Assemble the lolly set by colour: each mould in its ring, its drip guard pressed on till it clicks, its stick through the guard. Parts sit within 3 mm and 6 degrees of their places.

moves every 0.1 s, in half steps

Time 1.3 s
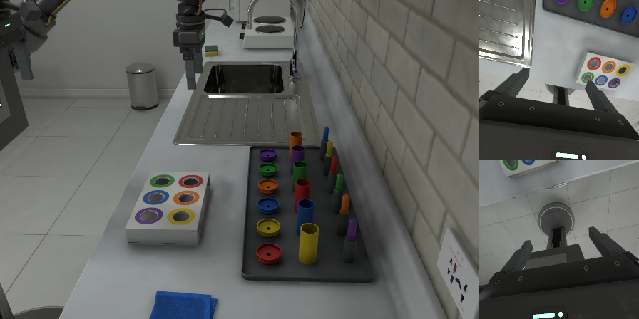C530 R390570436500600500494500400110e380502372 L467591506500600500495500400110e412518539

hold
B503500495
B509500482
B518499465
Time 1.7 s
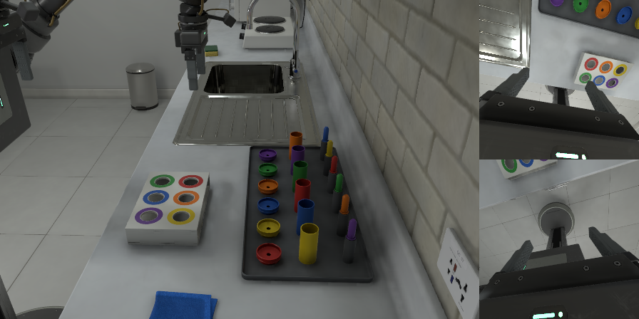C530 R390570434500600500491500400110e380502370 L470591502501600500491500400110e415518537

R505502495 L506502493 B526499449
B532498440
B535498434
B535498434
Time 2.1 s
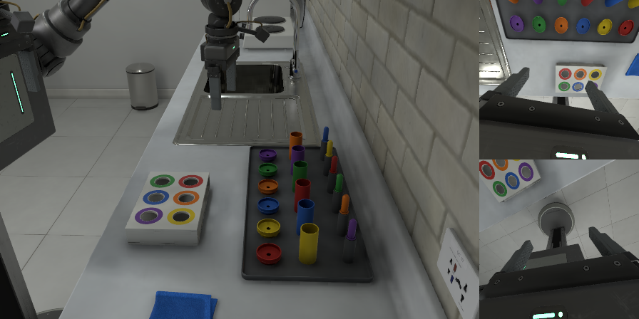C530 R398571418500600500473500404110e374502359 L489591470500600500473500404110e438518517

L498498500 B532498441
L496498501 B526499451
B518499466
L497498505 B509500482
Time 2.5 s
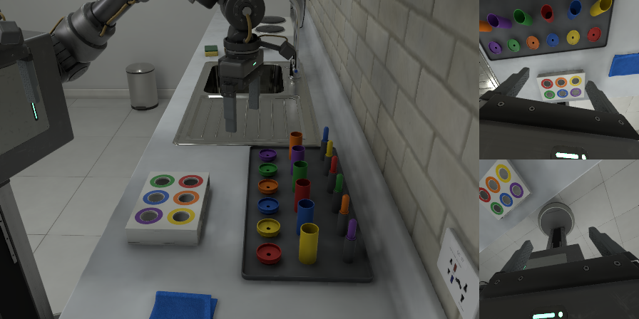C530 R400571407500600500461500408110e369502350 L497592447500600500461500408110e455518496

hold
L496496509
hold
hold
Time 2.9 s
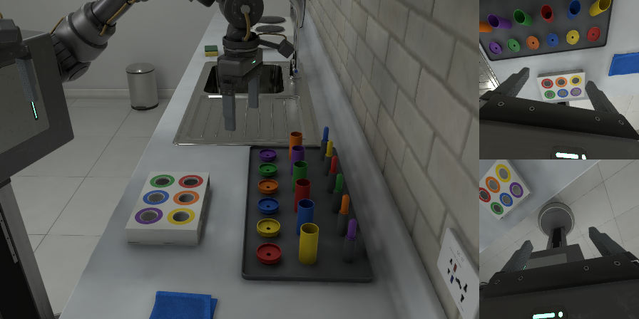C530 R399570408500600500460500408110e368502350 L497591447500600500461500408110e456518496

hold
hold
hold
hold
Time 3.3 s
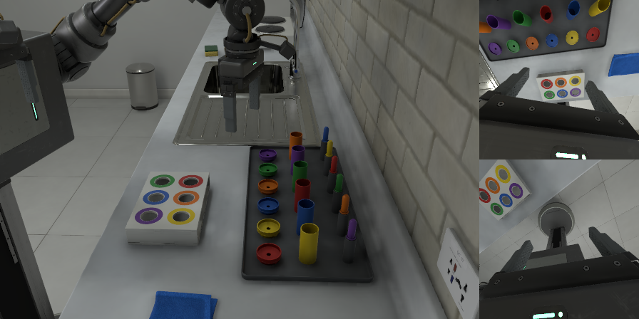C530 R400571407500600500460500408110e368502350 L497591446500600500461500408110e456518496

L511510494500504500460
L528526483498508498460
L548544473495524493460
L562554466494542489460
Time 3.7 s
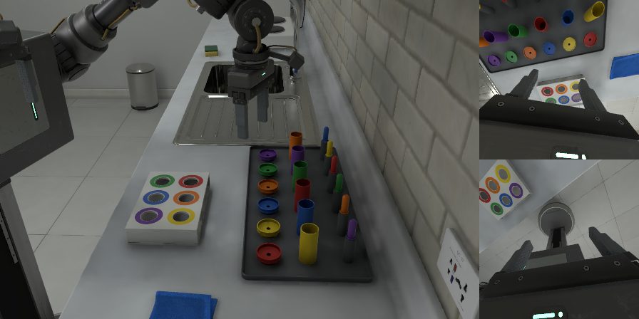C530 R400571407500600500460500408110e368502350 L504597442503600498450500413071e458522492

L567558465491552486472
L567558465489556485500e533556487
L567558463486558487500e539570490
L567562463486554489500e537576487
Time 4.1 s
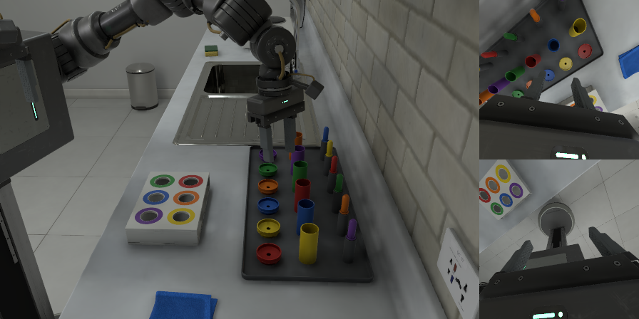C530 R400570407500600500460500408110e368502350 L517609435509599488421499439051e464533489

L567572463488544491500e531582470
L565580465491532494500e520588451
L547576471e512580453
L528564483498506498500
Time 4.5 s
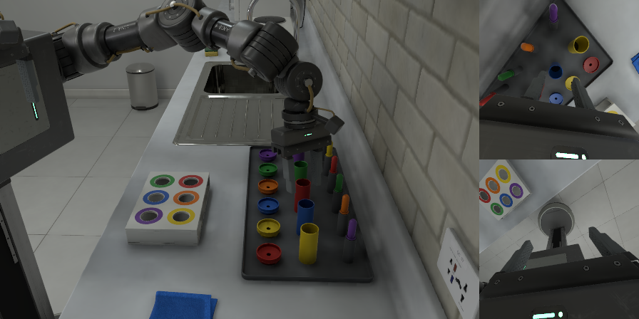C530 R400571407500600500460500408110e368502350 L528624429509598481411499455051e469550480

L511544494
L504524499
hold
L500502500
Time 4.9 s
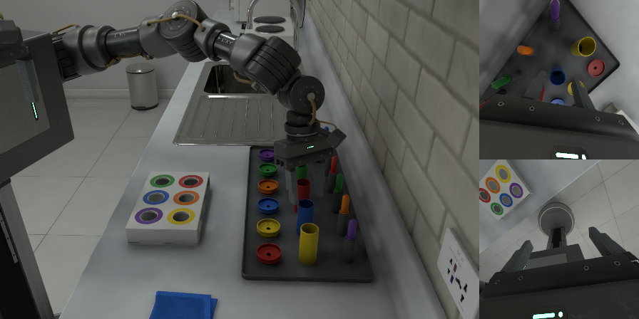C530 R400570407500600500460500408110e368502350 L529629429509598481411500455051e469555478

hold
hold
L500514502
L501530504
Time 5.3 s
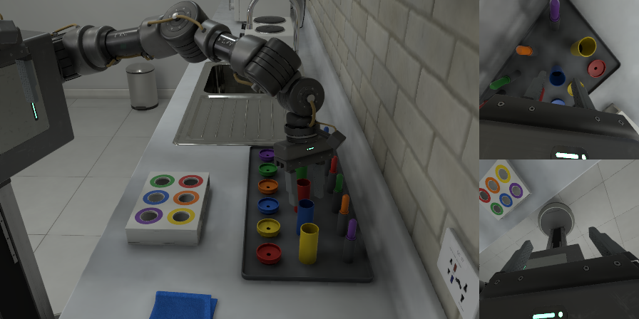C530 R400570407500600500460500408110e368502350 L529630428509598481411500455051e470555479

L501542504
L502544502500500500481
L500534500
L500520500
